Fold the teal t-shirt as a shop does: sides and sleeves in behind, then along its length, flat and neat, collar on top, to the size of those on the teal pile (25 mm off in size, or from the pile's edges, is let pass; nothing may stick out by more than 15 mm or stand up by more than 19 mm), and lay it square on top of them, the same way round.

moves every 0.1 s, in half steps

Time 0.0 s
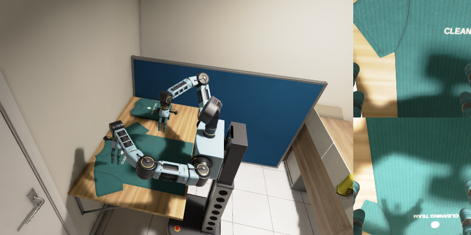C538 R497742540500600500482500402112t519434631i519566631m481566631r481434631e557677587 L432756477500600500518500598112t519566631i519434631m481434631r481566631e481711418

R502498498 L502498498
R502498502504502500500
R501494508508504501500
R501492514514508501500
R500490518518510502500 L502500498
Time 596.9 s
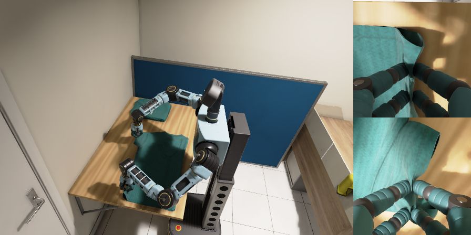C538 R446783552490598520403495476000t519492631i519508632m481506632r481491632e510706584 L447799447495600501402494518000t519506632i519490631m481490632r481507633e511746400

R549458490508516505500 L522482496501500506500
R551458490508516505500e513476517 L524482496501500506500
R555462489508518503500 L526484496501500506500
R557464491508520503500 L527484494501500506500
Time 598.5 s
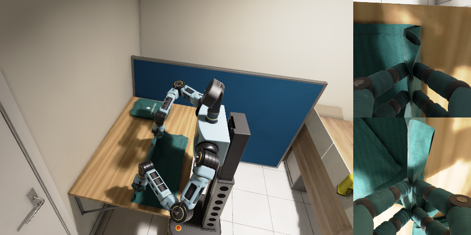C538 R487771546492594532404484523000t518492631i519508632m481506632r481491632e521701596 L464793444475597504405474517000t519506632i519490631m481491632r481507633e527748384

R561520489496522506500 L529508494501500508500
R559524489496520506500 L527508494501500506500
R557528491495520508500 L526510496501500506500
R555532491493518507500 L524510496501500506500
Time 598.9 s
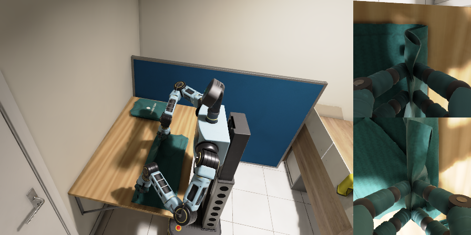C538 R497775544492595531408481535000t518492631i519508632m481506632r481491632e524704597 L468795443471596505406471517000t519506632i519490631m481491632r481507633e531747381

R553536492493518507500 L524512496501500506500
R551536492491516507500 L522512496501500506500
R547538494493514507500 L522512496501500506500
R543540494491514507500e516516505 L520514498501500506500
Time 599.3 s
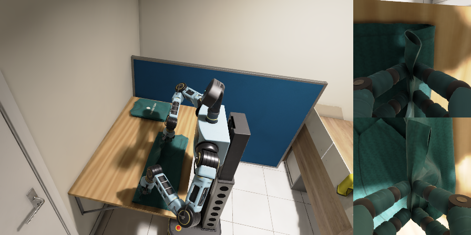C538 R505782543490596527413478544000t518492631i519508632m481506632r481491632e527708599 L472797442468594506407467517000t519506632i519490631m481491632r481507633e535746378

R541542493491512507500 L518514498501500506500
R539542495491512507500 L516514497
R535540495491510507500 L514514497502500504500
R530540497491508507500 L514514497500500504500
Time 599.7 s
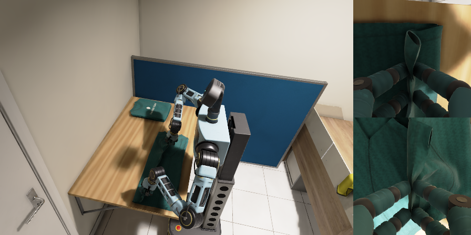C538 R511789542488597523417477551000t518492631i519508632m481506632r481491632e530711600 L474800442465594507408465517000t519506632i519491631m481491632r481507633e538746377

R526540496493506507500 L514514497500500504500
R526540496493506507500 L512512497
R522538498493506507500 L510512497
R520536498491504507500 L508512499502500502500
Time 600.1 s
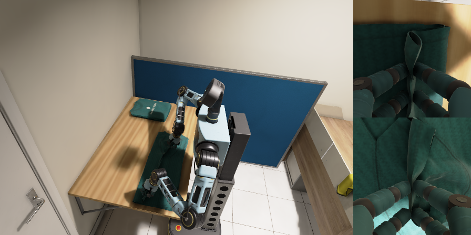C538 R515796541484597520420476555000t518492631i519508632m481506632r481491632e532714600 L476802441464593506408463517000t519506632i519491631m481491632r481507633e540746376

R518534500492504505500 L508512499
R516534499492502505500 L508512499
R514530499494502505500 L508512499
R512526499494500505500 L506510501
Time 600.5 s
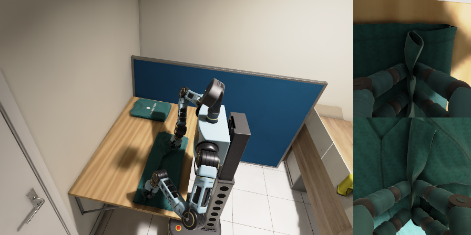C538 R517802541482597516421476557000t518492631i519508632m481506632r481491632e535716601 L477804441463593507409463516000t519506632i519491631m481491632r481507633e541746375

R508518499e500500500
Re496498498
hold
hold
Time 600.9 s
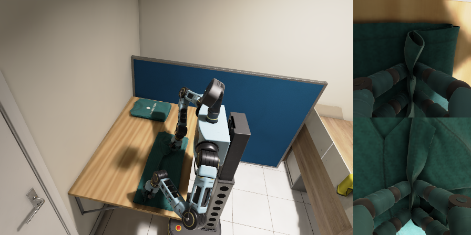C538 R518804541481597514421476557000t518492631i519508632m481506632r481491632e535717601 L477805442463593507409463516000t519506632i519491631m481491632r481507633e541746376

hold
hold
hold
R500500500
hold
hold
R500500500
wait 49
R502500500500502500500 L502500498
R504500502500506500500 L502500498498500498500
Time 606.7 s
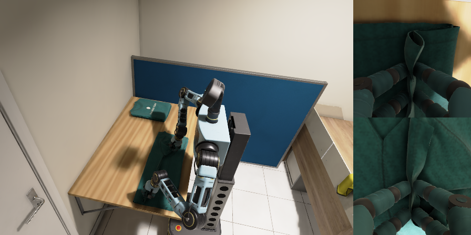C538 R518804541481597514422476558000t518492631i519508632m481506632r481491632e535716601 L477805441463593507409463516000t519506632i519491631m481491632r481507633e541746376

R506500504500508500500 L504500498498500496500
R506500504500510500500 L504500498499500494500
R505500506498510500500 L504500498499500494500
R507500507498512498500 L504500496499500494500
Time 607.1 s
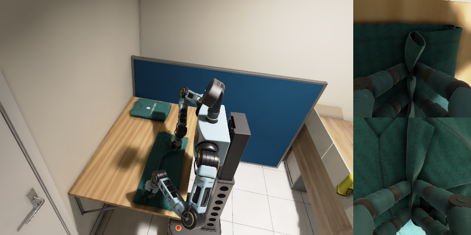C538 R518804542482597515425477562000t518492631i519508632m481506632r481491632e536717601 L478805441467594506407466517000t519506632i519490631m481491632r481507633e541746376

R507500507498512498500 L504500496499500494500
R507500507498512498500 L506500497499500494500
R507500507498512498500 L504500498499500494500
R505500506498512498500 L504500498499500494500
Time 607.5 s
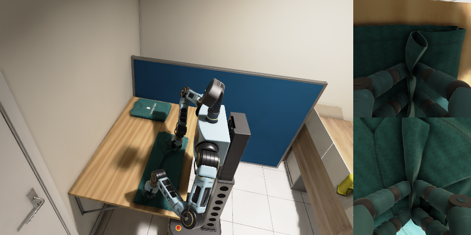C538 R519804543484598515429478567000t518492631i519508632m481506632r481491632e538716602 L478805441470595505406470517000t519506632i519490631m481491632r481507633e540746376

R506500504500510500500 L504500498501500494500
R504500504500508500500 L504500496500500496500
R504500502
hold
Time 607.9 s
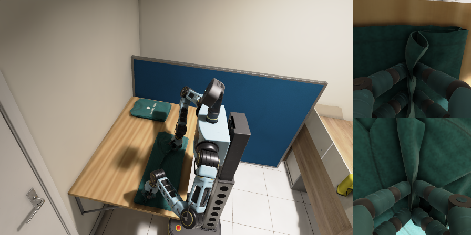C538 R520804544485598515432479570000t518492631i519508632m481506632r481491632e539716602 L479805440473596505406472517000t519506632i519490631m481491632r481507633e539746376

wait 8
R502500498
R504500496498498500500
R506500497498494498500
R506500497498492498500
R506500497498492498500
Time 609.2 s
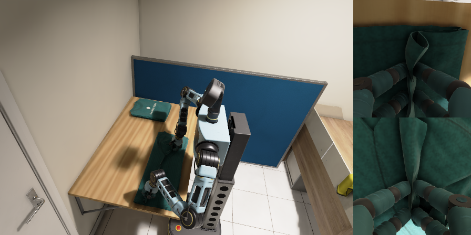C538 R520804543486598514430480569000t518492631i519508632m481506632r481491632e539716603 L479805440473596505406472517000t519506632i519490631m481491632r481507633e539746376

R506500495498492498500
R506502495498492498500
R506502495498492498500
R506500495498494498500
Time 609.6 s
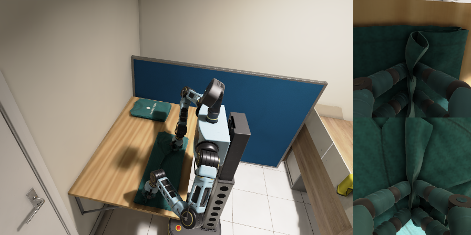C538 R521805542486598512427481566000t518492631i519508632m481506632r481491632e539716603 L479805440473596505406472517000t519506632i519490631m481491632r481507633e539746376

R504500496498494498500
hold
R502500498500498500500
hold
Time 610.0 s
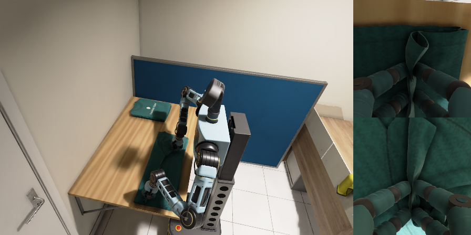C538 R521805542487598511425483564000t518492631i519508632m481506632r481491632e539716603 L479805440473596505406472517000t519506632i519490631m481491632r481507633e539746376

hold
hold
Rt501529481i500459466m500460465r500540468 L500498500498500498500t500470479i500540469m500540468r500459465
R502500500498500500500t501514491i500475483m500476483r500524484 L500498500498500496500t500485490i500524484m500524484r500475482
R502500500498500498500t501491498i500504496m500506496r500496497 L500500500499500494500t500509498i500497497m500497497r500505496
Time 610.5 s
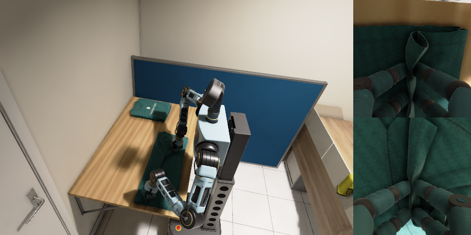C538 R522805542487598511425483564000t518492631i519508632m481506632r481491631e539716603 L479805440474596505405473517000t519506632i519491631m481491631r481507632e539746377

R500500502498500498500t501480500i500520499m500521499r500481500 L500500500499500494500t500521499i500482500m500482500r500520499
R500500500498500498500t500478501i500523500m500524500r500478501 L500500500499500494500t500523500i500478501m500479500r500523499
R500500500498500498500t500485501m500519501r500482501 L500498500501500494500t500516501i500483502
R500500500498500498500t500496500i500508500m500508500r500493500 L502500500501500494500t500505500i500493500m500493500r500508500
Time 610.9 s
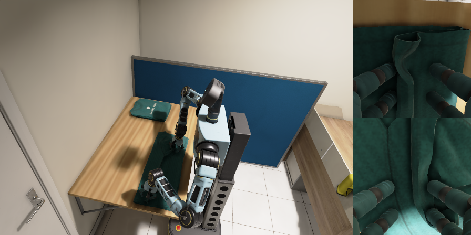C538 R521805542488599510425484564039t518471631i519527631m481527631r481473631e539715603 L478805440477597504404477517038t519528631i519473631m481473631r481527631e538747378

R500500502498500498500i500502500m500501500 L502500500499500494500r500501500
R500500502498500498500 L500500500499500494500
R500500502498500498500i500499500 L500500500499500494500
R500500500496500498500 L500500500499500494500
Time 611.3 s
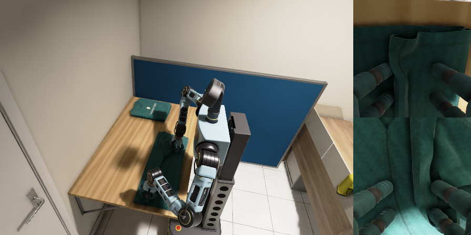C538 R521805542490599509424486564041t519471631i519529631m481528631r481471631e540715603 L478806440481598504403481518040t519529631i519472631m481472631r481528631e536747379

L500500500499500492500
R502500500498500498500 L500500500499500492500
R502500500498500498500 L500498500499500494500
R500500500498500498500 L500498500499500494500
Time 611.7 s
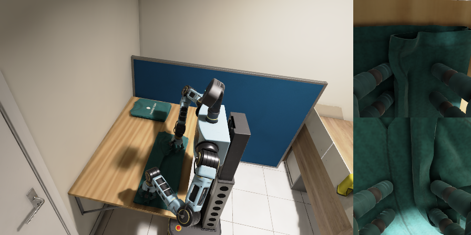C538 R521805542491599507424488564041t519472631i519528631m481528631r481471631e541714604 L478806441485599503403485518040t519529631i519472631m481472631r481528631e535748380

R500500500498500498500 L500498500499500494500
R500500500498500498500 L502500498499500494500
R502500500498500498500 L502500498
R502498500498500498500 L500500500500500498500
